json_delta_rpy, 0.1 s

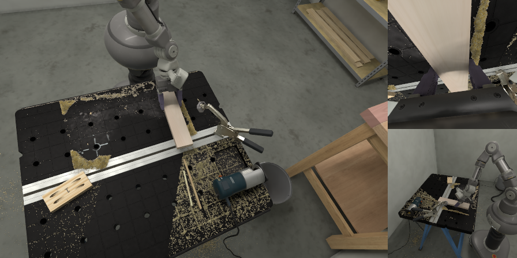R 346 -297 55, 33 -33 -88, 70 71 0, 64. Camera 554 -780 823, -8 48 -87, 89 43 16

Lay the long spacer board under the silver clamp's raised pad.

{"arm": {"position": {"x": 14.3, "y": 13.4, "z": -3.3}, "rotation": {"roll": 0.0, "pitch": 0.0, "yaw": -0.2}, "grip": 0.58}}
